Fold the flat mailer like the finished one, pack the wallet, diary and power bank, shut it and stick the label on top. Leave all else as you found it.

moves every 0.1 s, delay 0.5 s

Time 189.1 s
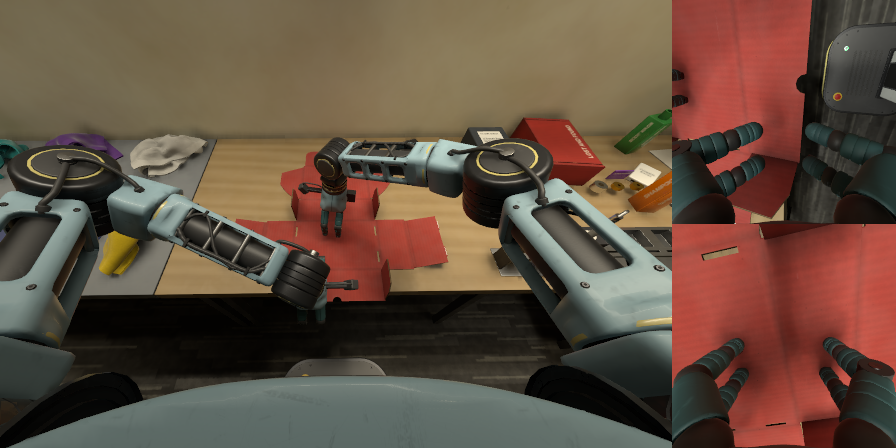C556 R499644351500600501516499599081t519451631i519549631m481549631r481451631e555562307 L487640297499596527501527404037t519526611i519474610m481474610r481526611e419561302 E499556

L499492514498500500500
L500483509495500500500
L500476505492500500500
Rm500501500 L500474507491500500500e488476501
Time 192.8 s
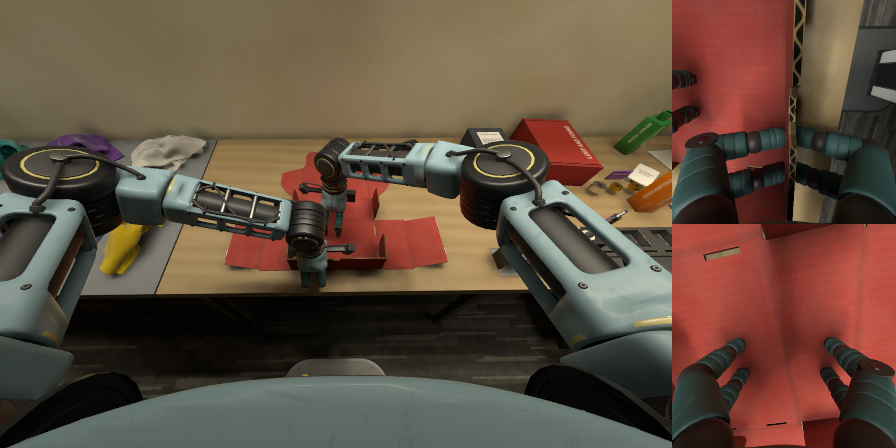C556 R499644352500600500516500599081t519452632i519549631m481550631r481452632e554563308 L487644314500600509501509400000t519509605i519496601m481496601r481509603e417560303 E499556

R518463513492513529500i500501499
R520468515491515534500
R521471516490516537500
R522474517491517538500
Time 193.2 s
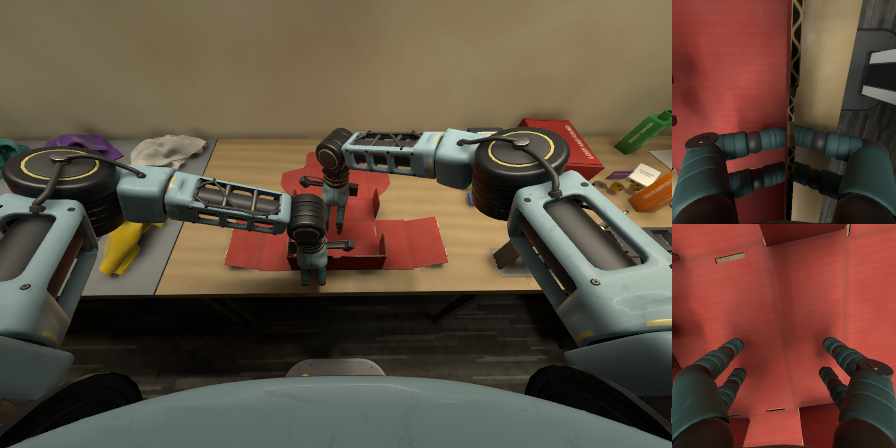C556 R500636352498600500517501599082t519450631i519549632m481548632r481448631e557558308 L487644314500600502501502400000t519509605i519496601m481496601r481509603e417560302 E499556

R522480518491517538500
R524488520491517538500e531530481
R525497522490517538500
R526504523491517538500
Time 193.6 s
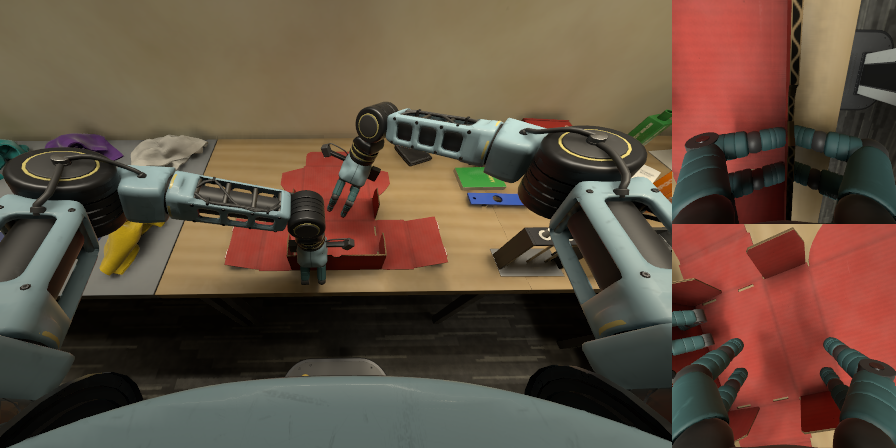C556 R505623356466594495529516594083t519450631i519549631m481549631r481450631e574556306 L487644314501600500501500400000t519509605i519496601m481496601r481509603e417561302 E499556

R526510523491517538500
R524518520492516535500e488548485
R520528516493514529500e476546489
R515535509495510520500e471538493
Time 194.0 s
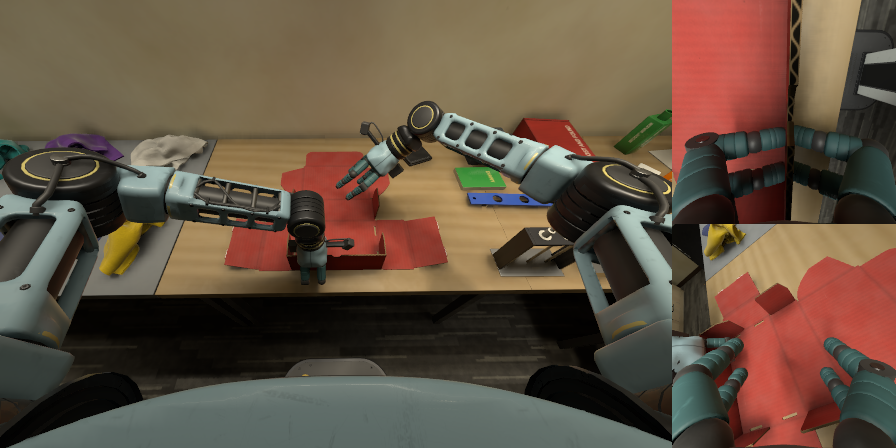C556 R511616362428570496534540585083t519450631i519549631m481549631r481450631e588565300 L487644314501600500501500400000t519509605i519496601m481496601r481509603e417560302 E499556

R508536503e473526497
R503528495499503505500e488518494
R501516486501501502500
R501503481504500501500
